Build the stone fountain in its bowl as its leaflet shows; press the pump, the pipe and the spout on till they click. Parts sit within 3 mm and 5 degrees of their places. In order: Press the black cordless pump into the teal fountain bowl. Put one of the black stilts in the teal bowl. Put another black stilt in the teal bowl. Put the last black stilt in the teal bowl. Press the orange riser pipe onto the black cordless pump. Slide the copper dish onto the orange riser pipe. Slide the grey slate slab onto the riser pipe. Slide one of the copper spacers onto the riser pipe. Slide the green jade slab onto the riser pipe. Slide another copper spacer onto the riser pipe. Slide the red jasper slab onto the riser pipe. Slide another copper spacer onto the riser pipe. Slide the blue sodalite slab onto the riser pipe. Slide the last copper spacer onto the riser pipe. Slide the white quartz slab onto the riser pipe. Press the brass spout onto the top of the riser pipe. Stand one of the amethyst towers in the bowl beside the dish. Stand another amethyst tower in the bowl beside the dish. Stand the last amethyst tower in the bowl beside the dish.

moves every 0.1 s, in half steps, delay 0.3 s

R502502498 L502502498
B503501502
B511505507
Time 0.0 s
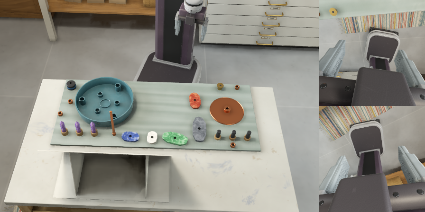C551 R467723585500600500404500527094e466617630 L531737530500600499404500528094e544634577

B522510513
B533514520
R505504485 B542518525
B549522529
B555525534
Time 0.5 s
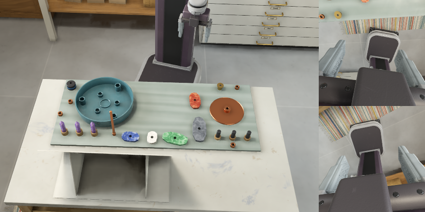C551 R471723574501600500403501523094e469617618 L537736521500600499403500524094e549635568

B558526535
B558525534
B555524533
B551523531
B545521528
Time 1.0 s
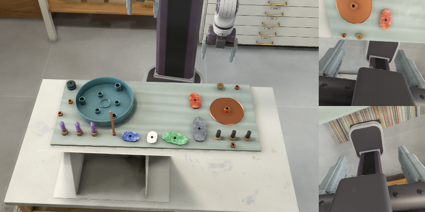C551 R487724535501600500401501511094e479617579 L559737491500600500401500512094e564636540

B537517523
B528512517
B517507510
hold
L496500501
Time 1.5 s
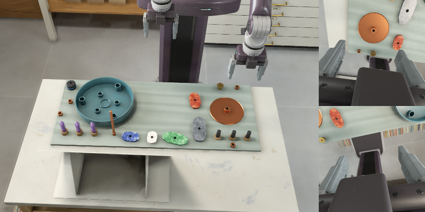C551 R504723509500600500400500501094e491617552 L580737472500600499400500502094e579635521

hold
hold
hold
hold
hold
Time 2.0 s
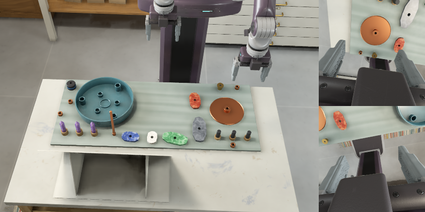C551 R504723508501600500400501501094e491617550 L581736472500600499400500502094e580636520

hold
hold
hold
R499506496 L499506494
R499514496e496502526 L499514496e499494520
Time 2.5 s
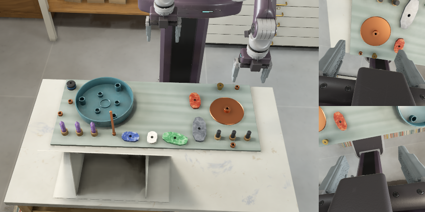C551 R505723508500600500400500501094e491617550 L581737471500600499400500502094e580636520

R501528496e496518526 L501528496e501508520
R501542496e497530524 L500542498e501522518
R501552496e497536520 L501552496e500528516
R499552496e497536520 L499552496e500528516
R499544496e496532526 L499546496e499524518
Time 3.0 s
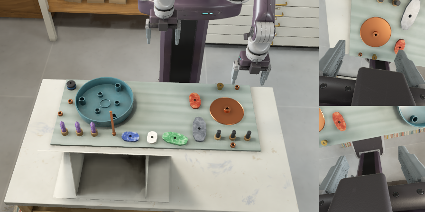C551 R505729508500600500400500501094e492622549 L581742471500600499400500502094e580641519

R500542498e496530526 L499542496e499524520
R500540498e496530528 L500540498e501522520
R500528498e493528533 L500528498e501516524
L501514496
R499504496 L499504496
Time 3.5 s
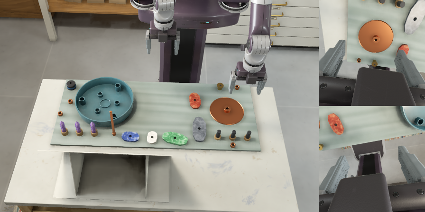C551 R505741508500600500400500501094e492634549 L581755471500600499400500502094e580653519

hold
hold
hold
R488500500 L500502488498506500500
R469500502 L497508477494514501500
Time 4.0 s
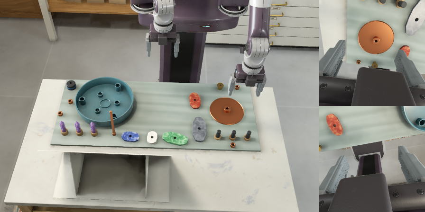C551 R504743507500600500400500501094e491636549 L581756471500600499400500502094e580655520

R439518501 L492534460486528502500
R415542504502500502470 L488564444481538503460
R400552506 L485582433479544505460
R394554505500500502500 L485590435479544507460
R394554507 L487594448481536507478
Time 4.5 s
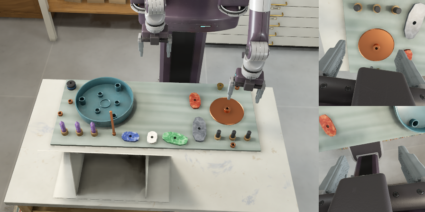C551 R492746509501600500400501501086e487637548 L579763464497600490402499521094e580660515

R394554509 L492592458483528506500
R394554509 L496574473490518503500
R394556509 L498548486496508501500
R392556509 L497526493498502502500
R392554507 L499510496
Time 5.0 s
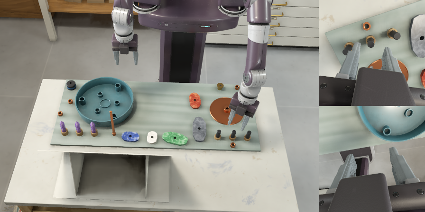C551 R463761511501600500400501501064e472643539 L576786451488597479413500550042e582679504

R394554509
R392556509
R392556507
R392554507
R394554507
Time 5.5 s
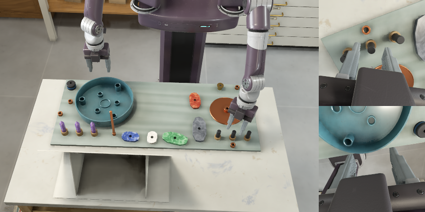C551 R434775513501600500400501501064e450656533 L576789451487597478414500551042e582681504

R400552506 L501504496
R422540505
R449526503
R474514498
R492506497502500502500
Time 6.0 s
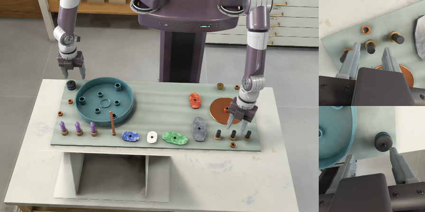C551 R407789516501600500400501501064e432671534 L576789451487597478414500551042e582681504

hold
hold
hold
hold
R503504496
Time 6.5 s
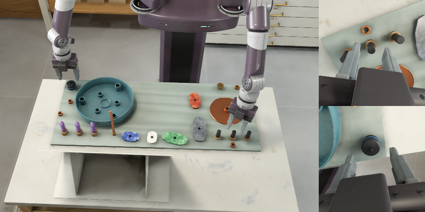C551 R404790516500600500400500501064e430674534 L576789451487597478414500551042e582681504

R503504494
hold
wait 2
R501522494
R503542492
R501548492
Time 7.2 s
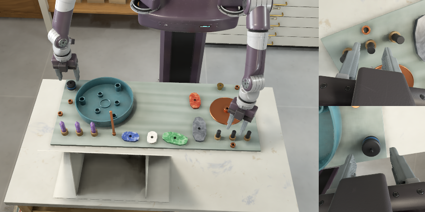C551 R404790515500600500400500501064e431674533 L576789451487597478414500551042e582681504

R501544496
R502528498498500502500
R501512496498500502460
R501504496500500500460
R500502498500500500460
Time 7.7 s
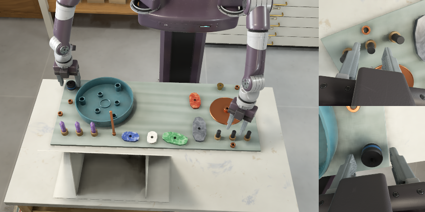C551 R404800515500600501400500501064e428682531 L576789451487597478414500551042e582681504

R500502498500500500490
R501498496500500500490
R503478496500500500490
R507454495
R527430484
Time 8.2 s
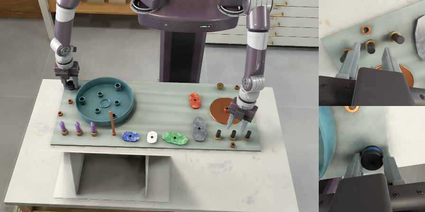C551 R404801515500600500400500501039e428682531 L576789451487597478414500551042e582681504

R549416469
R578434453
R598464439
R607492433
R609512433
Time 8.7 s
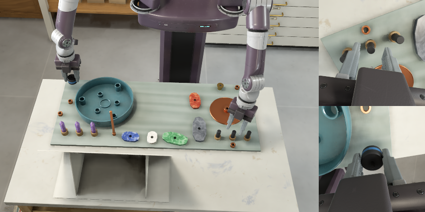C551 R412784510499600499400499501039e439667530 L576789451487597478414500551042e582681504

R600538440
R584560449
R553562467
R522554485
R507534495
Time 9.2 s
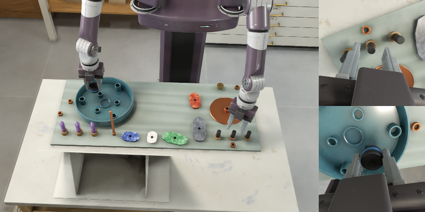C551 R439786494499600501400499501039e455670517 L576789451487597478414500551042e582681504

hold
hold
hold
R503508492
R503512490
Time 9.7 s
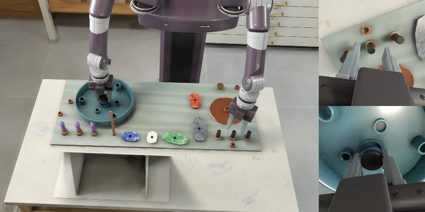C551 R444795492500600500400500501039e455675514 L576789451487597478414500551042e582681504

R503510494
R503510496
R500512498
R500514498
R501514496
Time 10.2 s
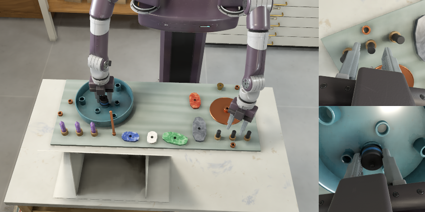C551 R445797491500600500400500501039e456677513 L576789451487597478414500551042e582681504

R501512496
hold
hold
L499516492500500500484
R501504496 L497528492
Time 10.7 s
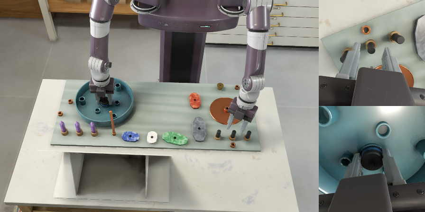C551 R445799491500600500400500501039e455679512 L576789451487597478414500551042e582681504

L497534492
R501502496 L499534494
L501524496
L501512496
hold
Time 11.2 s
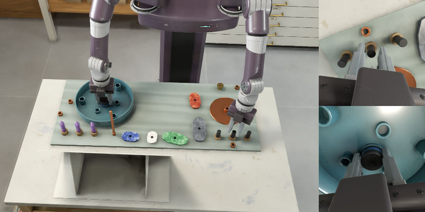C551 R445799491500600500400500501039e455679512 L576794450487597478414500551026e582686502

R501504496500500500514 L499504494500500502474
R501504496500500500512
L501504496500500500500
hold
R500500498 L501500496
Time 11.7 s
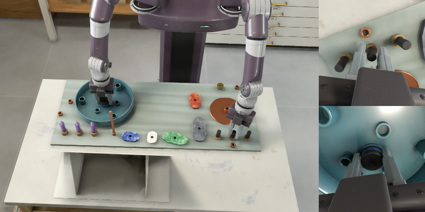C551 R445799491500600500400500501053e455679512 L576796450486596478414500551015e582687502

R500484500 L501482496
R495466503 L497458495
R479450519 L477432503
R456442538 L454416510
R439452558 L422432521
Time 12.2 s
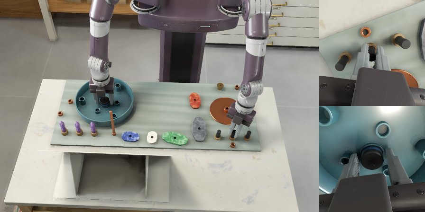C551 R444796491500600500400500501051e455675514 L576793451487596477414500551015e582683503

R428468568 L399460530
R423480572 L387484530
R421486571502500502491 L384500532
R423490572 L384508534
R429490569 L384510534
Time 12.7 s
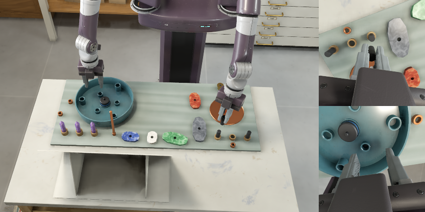C551 R429783505500600499400500501051e446664528 L557776457487596477414501551014e569669511

R446492553504502501500 L384510534
R465496533 L382510533
R484500514 L384510534
R496502501 L384512534
L384510534
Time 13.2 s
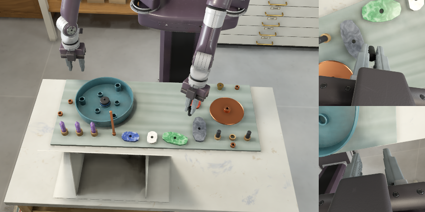C551 R411780522500600499400500501042e436662540 L525777467487597477414501551014e549669516

L384510536
L384510536
L384510534
R502502498 L384512534500500500500
L384512534
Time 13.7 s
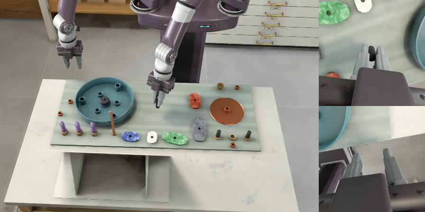C551 R410780524500600500400500501042e436662540 L493779477487597478414500551014e531676523

L388522532
L401532528
L437540517
L471544504
L490530499
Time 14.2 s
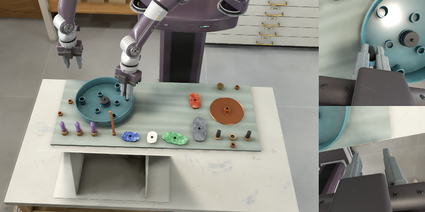C551 R410780524500600500400500502042e436662540 L462782487488597478414501550014e515693530

hold
hold
L498506502
L495510505
L495512503
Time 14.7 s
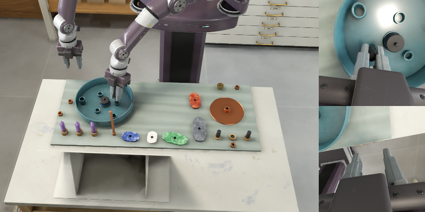C551 R410780524500600500400500501042e436662540 L455789489487597478414500551014e513699531

L498510498500500502500
L501510496
L501512496
L498514498
L498516498
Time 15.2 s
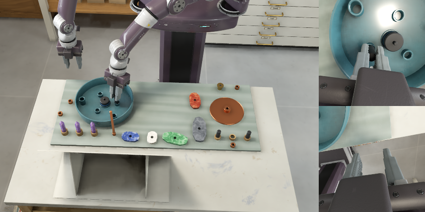C551 R410780524500600500400500501042e436662540 L455790491486596477414500551014e513700531

L498518498
hold
hold
L500500498502500498500
L500486498
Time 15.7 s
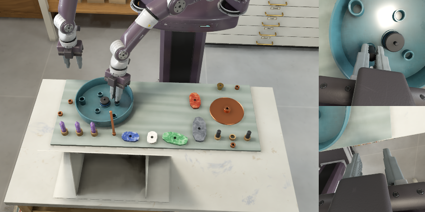C551 R410780524500600500400500501042e436662540 L455791491486596477414500551014e513701532

L498484498
L502492498
L502500498
hold
L499504496
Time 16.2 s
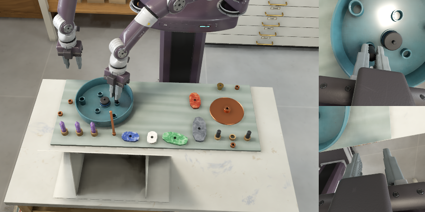C551 R410780524500600500400500502042e436662540 L455788491487597478414500551014e513698532

L499510494
L499514492
L499514494
L499510496
L501512496
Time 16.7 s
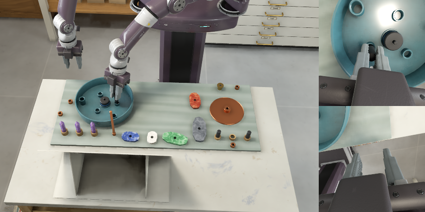C551 R410780524500600500400500501042e436662540 L455790490487597478414500551014e513700531

L501514496
L501516496
L499520496
hold
hold
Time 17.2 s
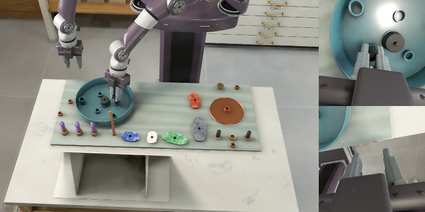C551 R410779524500600500400500501042e436662540 L455791490487597478414500551014e513702531

L499518496
L499510496
L499504496
L501504496
hold
L501506496
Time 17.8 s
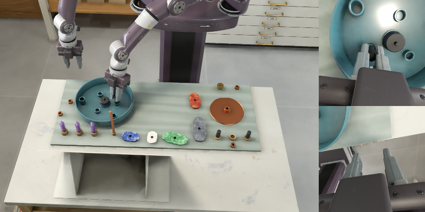C551 R410780524500600500400500501042e436662540 L455791490487597478414500551014e513702531

L501508496
L499510496
L499506496500502500500
L501506496
L501508496500500502500
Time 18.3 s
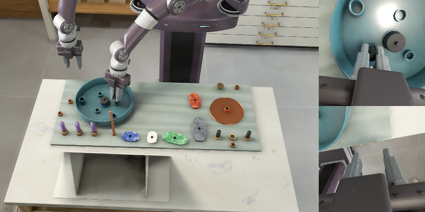C551 R410780524500600500400500502042e436662540 L455792490487597478414500551014e513702531

L498512498
L498512498502500502500
L499512496
L499512496500500502500
L499514496500500502500
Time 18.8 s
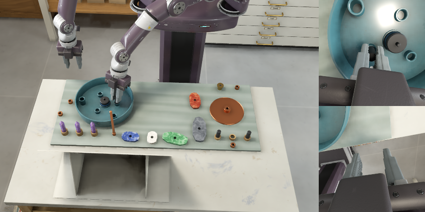C551 R410780524500600500400500501042e436662540 L455794491486597478414499551014e513703531

hold
L501516496
hold
L500514498
hold
